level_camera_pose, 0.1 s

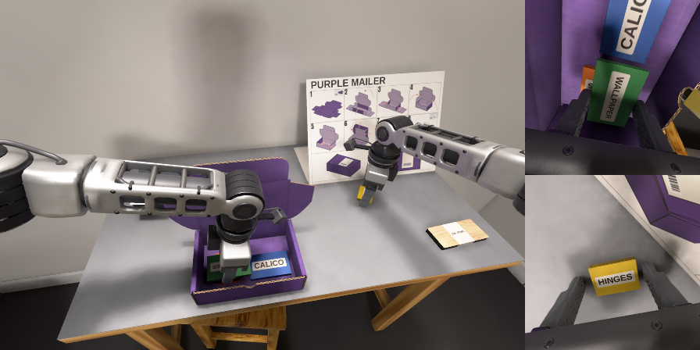R 298 504 456, 0 100 0, 43 1 90, 73. L -74 471 230, -21 98 -4, 16 -1 -99, 53. Base. Camera 1298, 0 69 73, 100 0 0
R574626364500600500543501590073 L482618308479598496516499401053 B500500500

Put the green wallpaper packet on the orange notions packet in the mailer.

L481622308479598496516500401044
